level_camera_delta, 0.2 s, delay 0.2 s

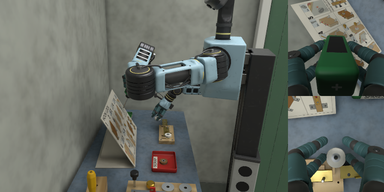R 78 611 1356, -55 84 5, 9 0 100, 24, tips 18 -22 130, 19 18 130, -19 25 131, -19 -26 131. L -59 345 1100, -30 86 41, 67 49 -55, 35, tips 17 26 130, 19 -25 130, -19 -24 130, -19 24 130. Base. Camera 706, 0 33 94, 100 -1 0

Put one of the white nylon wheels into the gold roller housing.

R560524459500496500501t500499499i500500499m500493499r500508498 L500499500500500500485t500476492i505538480m506534484r505465481 B500500500
